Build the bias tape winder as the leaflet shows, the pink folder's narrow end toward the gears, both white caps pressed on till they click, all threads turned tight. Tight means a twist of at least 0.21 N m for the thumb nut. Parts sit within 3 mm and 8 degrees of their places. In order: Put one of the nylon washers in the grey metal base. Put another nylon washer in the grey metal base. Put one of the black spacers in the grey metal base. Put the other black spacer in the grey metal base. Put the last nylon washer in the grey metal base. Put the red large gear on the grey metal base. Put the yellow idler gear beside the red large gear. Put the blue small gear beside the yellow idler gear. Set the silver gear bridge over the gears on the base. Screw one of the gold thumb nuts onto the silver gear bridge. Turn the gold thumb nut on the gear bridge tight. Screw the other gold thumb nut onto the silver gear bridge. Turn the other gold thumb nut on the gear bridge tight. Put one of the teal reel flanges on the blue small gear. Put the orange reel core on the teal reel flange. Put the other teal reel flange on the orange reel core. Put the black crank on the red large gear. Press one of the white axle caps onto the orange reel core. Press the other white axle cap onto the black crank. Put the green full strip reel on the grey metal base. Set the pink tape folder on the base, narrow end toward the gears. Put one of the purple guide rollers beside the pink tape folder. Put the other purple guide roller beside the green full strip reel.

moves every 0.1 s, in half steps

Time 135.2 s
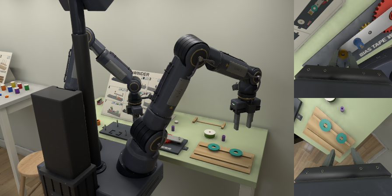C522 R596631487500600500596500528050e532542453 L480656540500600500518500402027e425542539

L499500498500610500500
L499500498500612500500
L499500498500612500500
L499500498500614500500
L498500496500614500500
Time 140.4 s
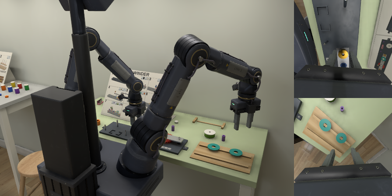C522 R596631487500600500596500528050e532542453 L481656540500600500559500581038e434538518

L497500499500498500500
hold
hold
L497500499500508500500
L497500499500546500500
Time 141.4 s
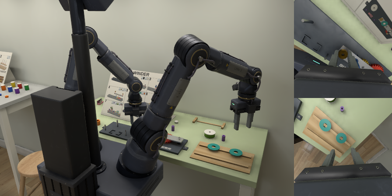C522 R596631487500600500596500528050e532542453 L481656540500600500600500500027e430539527

L497500499500612500500
L497500499500612500500
L497500499500612500500
L499500498500610500500
L499500498500612500500
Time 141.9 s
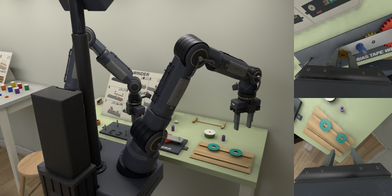C522 R596631487500600500596500528050e532542453 L480656540500600500548500412027e426541536

L499500498500610500500
L499500498500612500500
L499500498500612500500
L499500498500612500500
L499500498500610500500
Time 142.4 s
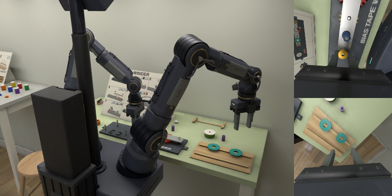C522 R596631487500600500596500528050e532542453 L480656540500600500448500414027e423544544

L499500498500612500500
L498500496500610500500
L498500496500612500500
L498500496500614500500
L498500496500614500500
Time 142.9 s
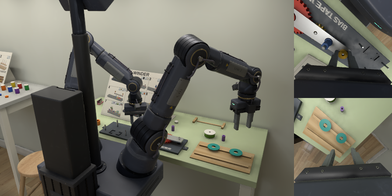C522 R596631487500600500596500528050e532542453 L481656540500600500400500504027e421548553

L498500496500610500500
L498500496500610500500
L496500497500612500500
L496500497500614500500
L496500497498604501500
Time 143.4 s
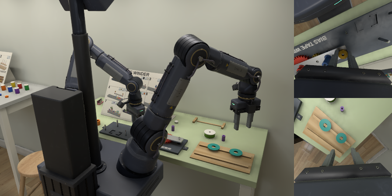C522 R596631487500600500596500528050e532542453 L481656540500600501454500589027e419554561

L496500497498564501500
hold
hold
L496500497500500500500
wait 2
L496500497500500500511
hold
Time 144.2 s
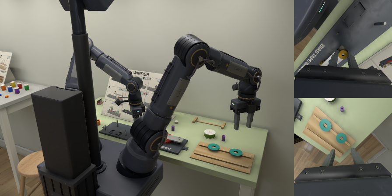C522 R596631487500600500596500528050e532542453 L481656540500600500482500598027e418556563

hold
L497500499500498500500
L498500501500490500500
L497500499500452500500
L497498499500412500500
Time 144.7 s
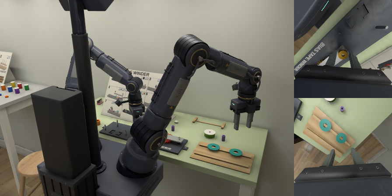C522 R596631487500600500596500528050e532542453 L480657540500600500466500594038e419555562

L499498498500394500500
L499498498500388500500
L497498499500388500500
L497498499500390500500
L497498499502390499500
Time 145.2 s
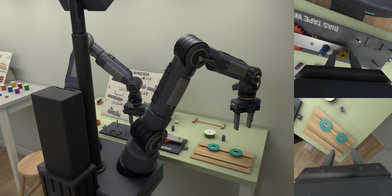C522 R596631487500600500596500528050e532542453 L480657540500600500402500518038e421549554

L497500499502390499500
L497500499500388500500
L498498501499390498500
L500498500500388500500
L499500498500388500500
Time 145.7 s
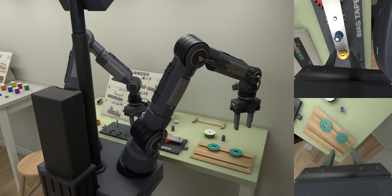C522 R596631487500600500596500528050e532542453 L481657540500600500436500423038e423544545

L497498499500390500500
L495498498500388500500
L497498499500390500500
L499500498500390500500
L499500498500388500500
